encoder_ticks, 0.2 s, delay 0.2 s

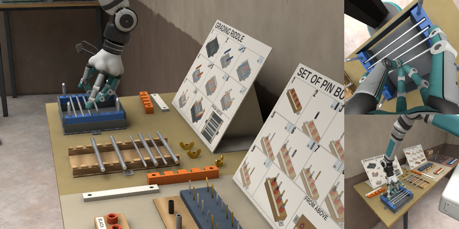R joints -2 58 93 7 51 2, 523 41 66, -37 9 -93, 92 -9 -37, 4, tips 0 -10 146, 90 -30 145, 6 8 147, -6 8 146, -91 -30 145. Torso joints 861. Base. Camera 145 -1547 578, 34 88 -33, 93 -37 -1
2027,2707,3101,2132,2629,2074,4,0,-10,146,90,-30,145,6,8,147,-6,8,146,-91,-30,145,861,0,0,2048

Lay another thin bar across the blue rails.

2025,2720,3099,2119,2616,2081,0,0,-3,143,91,-30,144,2,3,143,-2,3,143,-91,-30,145,861,0,0,2048
